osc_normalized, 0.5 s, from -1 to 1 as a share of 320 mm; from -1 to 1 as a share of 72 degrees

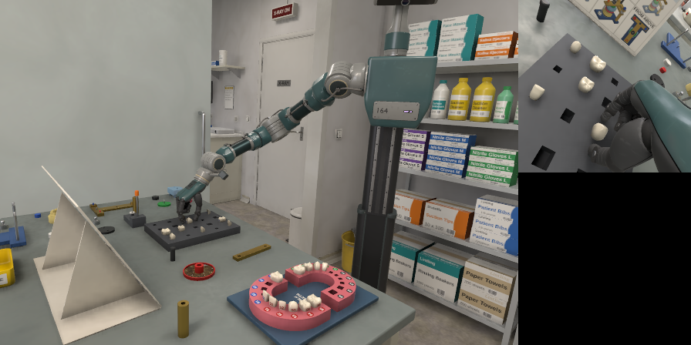R 302 -624 41, 0 0 -100, 87 -50 0, 20, tips 15 22 125, 15 72 126, 6 43 74, -10 40 66, -22 40 59. Base. Camera 1257 -6 459, -92 -34 -21, -36 93 4

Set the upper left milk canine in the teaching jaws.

[-0.003, 0.004, -0.004, 0.000, 0.000, 0.000, 0.96, 0.001, 0.035, -0.001, 0.002, -0.037, -0.001, 0.000, 0.000, 0.000, 0.000, 0.000, 0.000, 0.000, 0.000, 0.000, 0.000, 0.000, 0.000]
